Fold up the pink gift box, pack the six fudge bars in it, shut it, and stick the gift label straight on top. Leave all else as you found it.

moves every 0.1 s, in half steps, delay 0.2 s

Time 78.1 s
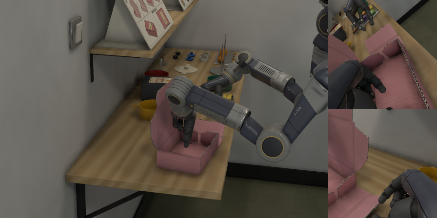C521 R544681712484582445401483503011t515528624i516565625m506544575r490540566l479539559e633664692 L524681644499600502481502402015t515475624i515432626m506457574r490459565l479461558e581654587

R502550491484520502500 L502560500
R501544489490514502500 L500550498
R500534490494510501500 L500540500
R499520494 L503536497
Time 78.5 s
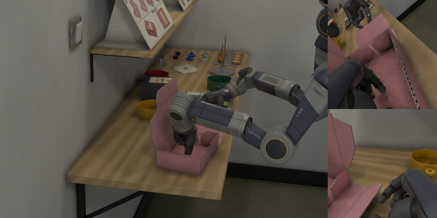C521 R545691711475572436404486522011t515528624i516565625m506544575r490540566l479539559e637665686 L525695646500600502481502402015t515475624i515432625m506457574r490460566l478461559e584656587

Lt499497500i500504499
R496502499 L503536497t499490499i501511498m500500497r500500498l501500498
Lt500482496i502518495r500500497
Lt500476493i503523492m500500497l501500497
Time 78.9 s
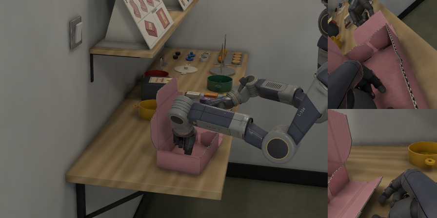C521 R545695710471570435405486527011t515528624i516565625m506544575r490540566l479539559e639665684 L525696647498600502481502402016t516475624i515432625m506457574r490460566l478461559e583656587

Lt497501501i498490502m500500502r500500502l500500502
R497500503 Lt497504502i498482505r500500502l500500502
R495502505 Lt497511504r500500502
Lt496510504i499487503r500500501l500500501
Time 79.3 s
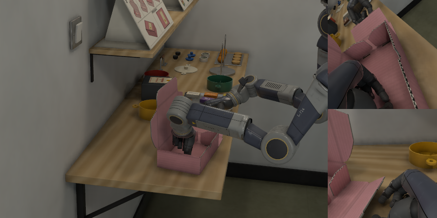C521 R545695709471571435405486527011t515528624i516565625m506544575r490540566l479539559e639666684 L524697646498600501481501402001t517467621i517445622m506457573r490460564l479461558e583656587

Lt495510503i498488502
Lt495510503i498489502
Lt495510502
R492500492t500494500i499507501 Lt495511502i499493501
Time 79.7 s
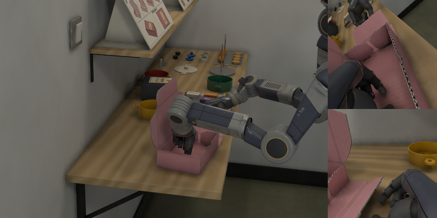C521 R544695710471570435405486527011t515528624i516565625m506544575r490540566l479539559e638666684 L524696647498600502481501402011t517471624i515433625m506457574r490460566l478461559e583656587

R481500474 Lt494511502
R474500461i500505500 Lt494512502
R474500461 Lt494512502i499496501
R478500462 Lt494512502
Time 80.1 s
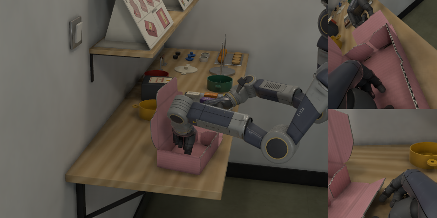C521 R543695708471570435405486527017t515524624i515570626m506544575r490540566l479539559e639666684 L525696647498600502481501402014t517472624i515430625m506457574r490460566l478461560e583656587

R481502466 Lt494513502i500499501
R486500466501500506500 Li500499500
R490494467507500521500 Lt493513501i499500500
R494484468516500531500 Lt493514501i500501500
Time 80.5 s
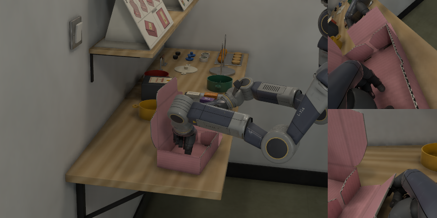C521 R538695700471570435405486527020t515523624i515571625m506544575r490540566l479539559e640666682 L525696647498600502481501402015t516472625i514429626m506457574r490460566l478461560e583656587

R495470472524498537500
R497462472526494539500
R497462472525492535500 Lt492513501i500501500
R492468469526488531500 Lt492514500i500502499
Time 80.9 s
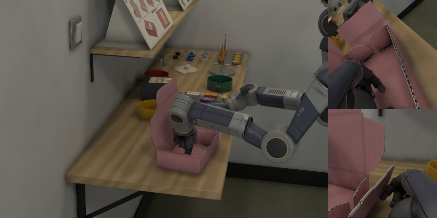C521 R537691694457570443410464524020t515523624i515572625m506544575r490540566l479539559e646666677 L525696648498600502481501402016t516474625i514429626m506457574r490460566l478461560e583656587

R489474466527482526500
R489480466528476520500 Li501503499
R487486466527472516500i499500501
R487492470526468512500 Li501503500
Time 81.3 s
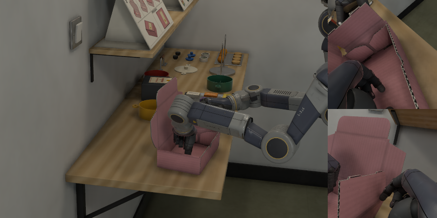C521 R536683687445569453421439503019t515523624i515571625m506544575r490540566l479539559e648665675 L525696648498600502481501402017t516475624i514430625m507457574r490460566l478461560e583656587

R488498478523466509500 Li501504500
R490500486522464505500 Lt492513502
R493502489523464502500i500500499
R493504489523462502500i501500499
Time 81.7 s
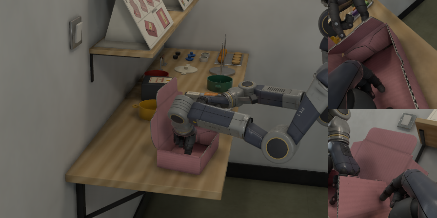C521 R534681682449572453429434476020t515523624i514571626m506544574r490540566l479539559e644666679 L525696648498600502481502402017t515475624i515430625m507457574r490460566l478461560e584656587

R493508489525462500500e458492545
R493508489528462495500
R496510491528462489500
R495510487531464482500i501498500
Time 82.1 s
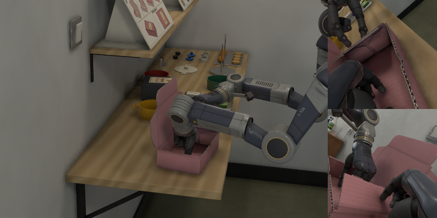C521 R533682680460579454442439446020t515523624i515572625m506544575r490540566l479539559e634665688 L525696647498600502481501402014t515474624i515432625m507457574r490460566l478461560e584656587

R492512485537474476500i501497500 Lt492514501
R490514484543484475500
R492514483545486474500i500497500 Li500501500
R494514485546486476500i500497500
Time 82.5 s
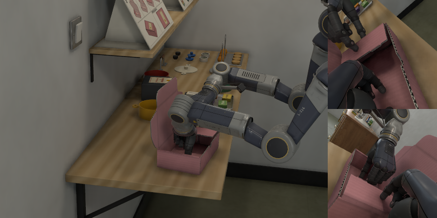C521 R534684679481592467453462421021t515522624i515573625m506544575r490540566l479539559e624661697 L525696648498600501481501402014t515474624i515433625m507457574r490460566l478461560e584656587

R493514489544488479500
R494512493535490483500
Li500501500
R498504499 Li500500499
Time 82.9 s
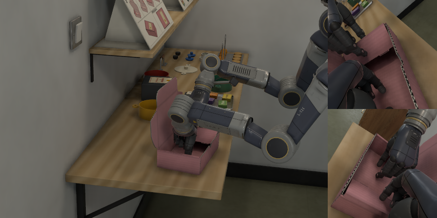C521 R534687677499600499458499409019t515522624i515570625m506544575r490540566l479539559e614657701 L525696648498600502481501402014t515474624i515433625m507457574r490460566l478461560e584656587

R498504499500500500500i499500500
hold
Ri500501500 Li499499501
R498504499504498499500t500506500
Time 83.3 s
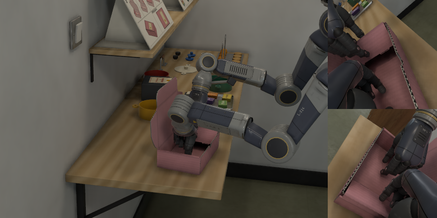C521 R534687677503600506460507409019t515522624i515570625m506544575r490540566l479539559e612656701 L525696647498600501481501402014t515474624i515433625m507457574r490460566l478461560e584656587

R500508500511494495500t500502500i500499500
R502510500515492492500t501508499i501492499m500500499r500500499l500500499 Li500499500
R500512502515494492500t501506498m500500498
R499512502511496495500t501506498i501491498m500500497r500500498l500501498
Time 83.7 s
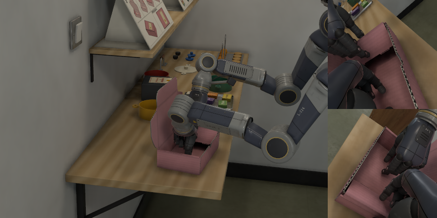C521 R534688677504599510462511408018t514524625i515571625m506544575r490540566l479539559e611655702 L525696647498600502481501402014t515474624i515433625m507457574r490460566l478461560e584656587

R499512502507498496500
R500512500
R500512502502500500500t500502500 Lt493515501
R499512502502500500500
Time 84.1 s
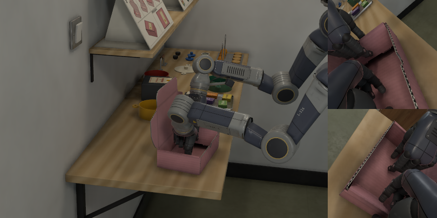C521 R534690678507598518466520408011t515529623i515567625m506544572r490540564l479540558e609654702 L525696647498600501481501402014t515474624i515432625m507457574r490460566l478461560e584656587

R498510500t500502500i500497500 Li500499501
R498510500500500500500
R498508500498500500500
R499506502496500501500 Li500498500
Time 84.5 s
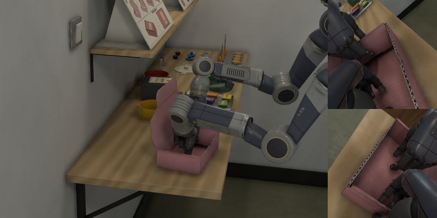C521 R535692678508598519466521408008t515531623i516564624m506543571r490540564l479540557e609655702 L525696647498600502481501402014t515474624i515432625m507457574r490460566l478461560e584656587

Rt500503500i500495500 Li499497500
Ri501495499r500500499
hold
Rt500504499i501495498m500500499
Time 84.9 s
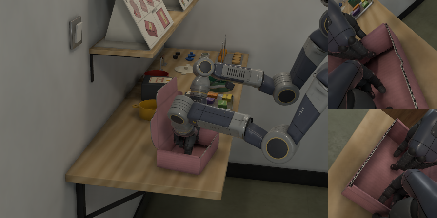C521 R535692678507598518466519408007t515531623i515564625m506543571r490540564l479540557e610655702 L525696647498600502481502402014t515474624i515432625m507457574r490460566l478461560e584656587

R498502500498500500500t501506498i501492498l500500499 Lt494515502
R499498502490500502500t501507498i501491498
R499494504483500506500t501508498i501490498m500500499r500500499
R499490504478500510500t500509498i501489497
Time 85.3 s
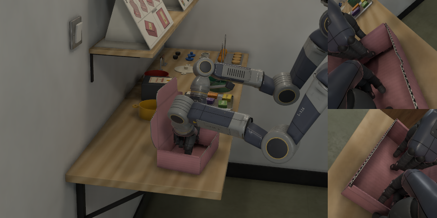C521 R535692678506598516466517408006t516532623i516563624m506544570r490540563l478540557e610655702 L525696647498600502481502402014t515474624i515432625m507457574r490460566l478461560e584656587

R499488506474500511500t501511497i502488496
R500490508466502512500t501514496i502488496l501500499 Lt494516502
R500496508460502514500t502515495i502488496m500499498r500501499
R500500508459500516500t501516495 Li500498501
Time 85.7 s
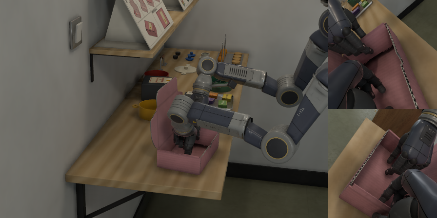C521 R535690678498600495465494406004t515532624i516560624m506544570r490540562l479540556e615657701 L525696647498600502481501402014t515473624i515432625m507457574r490460566l478461560e583656587

R498506507464500513500t502517494i502487496m500500499
R497516503t502517494i502485495l500500499
R498526499t502518494i502483494r499500499 Lt495515501
R497538497t502518494i503482493
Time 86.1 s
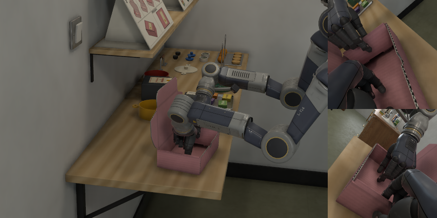C521 R535690679489595472467470411002t516535623i517560625m506544568r491541561l479540555e618659700 L525696648498600502481501402015t516474624i515432626m507457574r490460566l478461560e583655587

R497544495509500494500t501518493i503481492m500499500
R496548493522500488500t502519493i503480492
R496550493527500485500t501520492i502479491r500501499l500501499
R496550493525500486500
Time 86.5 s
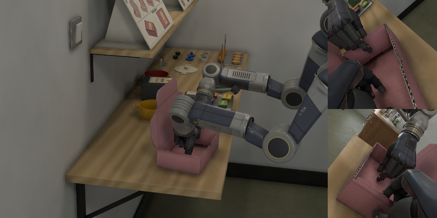C521 R535691679489596476467473410002t516536623i517559624m506547565r490541560l479540555e618659700 L525696647497600502481502402015t514474624i515431626m507457574r490460566l478461560e584655587

R496548493519500487500t502521492i503481491
Rt502523491m500498503r500500499 Lt497515502i500499500
Rt502525490i503483491
Rt502526489i503482491
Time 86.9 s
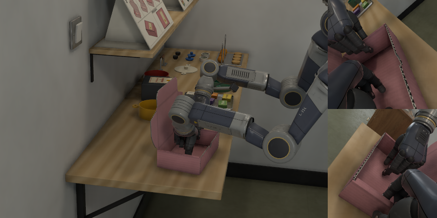C521 R535692679494600492466491407000t516535623i517553622m506546562r490542560l478541554e616658701 L525696647498600503481502402015t514474624i515431626m507457574r490460566l478461560e584655587

Rt502527488i503481490l501500499 Lt498516502
hold
Rt503529487i502479489m500498503r500501499 Li500500499
R498540499501500494500t503530486i503478488
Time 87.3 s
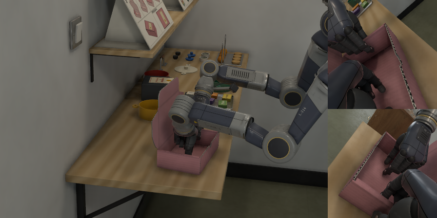C521 R534692679494600492466491407000t516535623i519553622m506546562r490542559l479541553e616658701 L525696647497600502481502402015t514474624i515431626m507457574r490460566l478461560e583656587

R497542497502500491500t502524490i502484492m500499502r500501498l500501499 Li500501500
R497540497504500491500t501518494i502490496m500499501r500501498l500501498 Lt499516501
R497540497508500492500t501514496i501494498
R497540497510502491500t500511497i500497499e501500504
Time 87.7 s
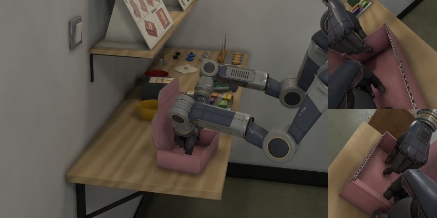C521 R534693679496600494465493406000t516534623i517552622m506546561r490543557l478541552e615658701 L525696647497600502481501402015t514474624i515431625m507457574r490460566l478461560e583655587

R500538498510502491500t500510497i500499499 Lt500515502
R500536500508500492500t500509497i500501500
R500534500t500508498i500501501r500500499
Rt500507499i500501501
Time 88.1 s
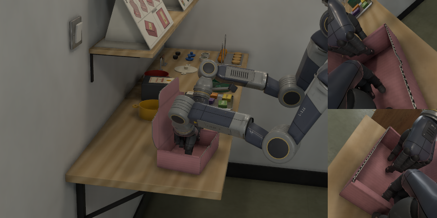C521 R534693678498600502465501406001t516533623i517553622m506545559r490543556l478542551e614657702 L525696647498600502481502402015t514474624i515432625m507457574r490460566l478461560e584656587

Rt500507499i500501501
hold
R500526502497500495500t500506498i499502500m500499503r499500500 Lt501518502i500497500
R500514502491500498500t500501499i499507501m500499508r500499502l501498502 Lt501519502i500496500
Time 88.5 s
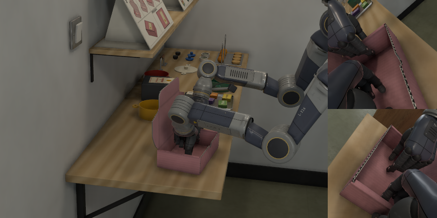C521 R534694678499600503465502406003t516532624i517555623m506545558r490543556l478542551e614657702 L525696647498600502481502402015t515474624i515432625m507457574r490460566l478461560e584656587

R500504502489502499500t499494500i498513502m500499512r500498506l500499504
R500496500497502497500t500492501i499513502r500497507l501498508 Lt499520502i499497500
R500498498503500495500m500499510r500499507 Lt498520502
R499502496503500497500t500496500m500500507l500499504 Lt498521501
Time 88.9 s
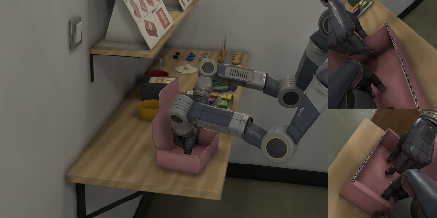C521 R534692679498600498465498406010t515529624i515564625m507544563r490541560l478540554e615657702 L525696648498600502481501402017t517475624i515429625m507457574r490460566l478461560e583656587

Rm500500506r500500502
Rm499501507r500500501 Lt498506501i501503500
R498496499500500498500m499501508 L505524486t498495500i501509499m500500498r500500498l501500498
R500476500496500499500m499502509 L505500486t499485497i502517496m500500497r500500497
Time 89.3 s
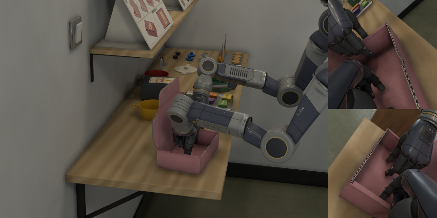C521 R535691679499600500465500406018t515523624i515570625m507542570r490540565l478539559e614657702 L525696648498600502481501402018t517476624i515428625m507457574r490460566l478461560e583655587

R500452500494500501500m500503508 L505472488t500481495i503523494m500500497l501500497
R502434500m500501501 L505440495t501490497i502511497m500500497r500500497
R510428500499506502500m500500497 L507422496502498500500t499515503i498485504m500500502r500500502l500500502
R525432500497516505500m500500497 L509420494506494499500r500500502l500500502
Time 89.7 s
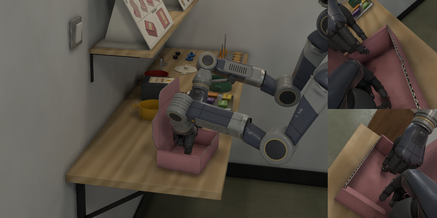C521 R534682679499600497465497406019t515523624i515570626m506545579r490540566l478539559e613656703 L525690646499600502481502402000t516460620i517447621m507457570r490460563l479461557e583656586

R538444503498528507500m500500498 L508426482508488498500
R548456509503534512500m500499498 L505436464508482498500m500500502r500500502l500500501
R550466512508536515500 L500448442510474498500r500500501
R547474513509532512500 L494462419510466500500
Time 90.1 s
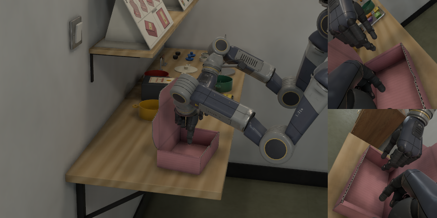C521 R540670680494600496451494413019t515523624i515570626m506545576r490540566l478539559e617658702 L526676644500600506488506401019t515477624i515429626m507457573r490460565l479461559e583655586

R535482508506522509500 L493474403510462500500
L489480398508460500500
R502500501502502500500 L490484401508462500500
L491486414506466501500
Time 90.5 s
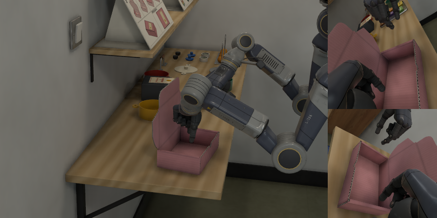C521 R548665682485599503435493424018t515523624i515570626m506543574r490540566l478539559e629663695 L525667626497599514514514402020t515478624i515429626m507457574r490460566l479461559e589659581

R502502500 L493488430504472501500
L495490446504480501500
L499494463502488500500
L500498484500494500500
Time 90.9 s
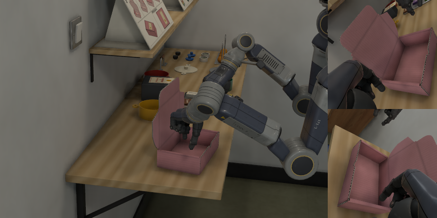C521 R548665682485599504435493424018t515523624i515570626m506543574r490540566l478539559e629663695 L522664608493598517536519409020t515478624i515429626m507457574r490460566l479461559e595661578

hold
hold
hold
hold
hold
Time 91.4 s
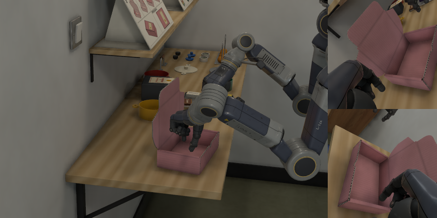C521 R548665682486599504435494424018t515523624i515570626m506543574r490540566l478539559e629663695 L522664605492598518540519411020t515478624i515429626m507457574r490460566l479461559e595662577

R506500499 L504498499
hold
hold
hold
B500497499
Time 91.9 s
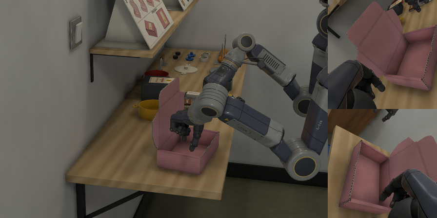C521 R548665682485599504435494424018t515523624i515570626m506543574r490540566l478539559e629663694 L522664605492598518540519410020t515478624i515429626m507457574r490460566l479461559e595662577

B498488492
B494473482
B491459472
B489451467
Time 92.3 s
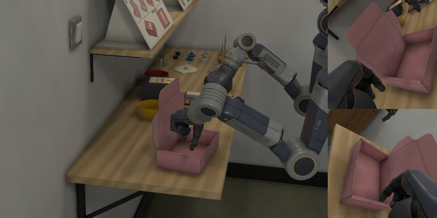C521 R550665686486599505434494425018t515523624i515570626m506543574r490540566l478539559e630663696 L522664609493598519539520410020t515478624i515429626m507457574r490460566l479461559e596662579

B488449465
L501500497 B489453468
B492463475
B496478485
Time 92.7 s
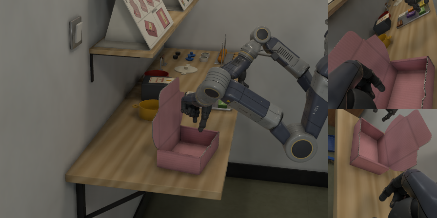C521 R567666717486599505427493432018t515523624i515570626m506543574r490540566l478539559e646663716 L532664643494598518529519406020t515478624i515429626m507457574r490460566l479461559e601662603

hold
R496498491
hold
hold
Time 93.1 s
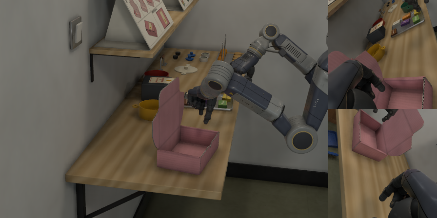C521 R573665727486599506424493435018t515523624i515570626m506543574r490540566l478539559e655663726 L536664654495598519526519405020t515478624i515429626m507457574r490460566l479461559e604662615

L508496508500500500500
hold
hold
hold
